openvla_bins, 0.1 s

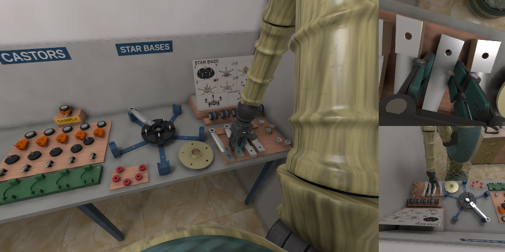R 240 98 781, 0 75 67, -98 13 -14, 37. Base. Head -24 42. Camera 624, 0 -75 -66

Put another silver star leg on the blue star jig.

128 128 128 128 128 128 39 128 128 128 128 128
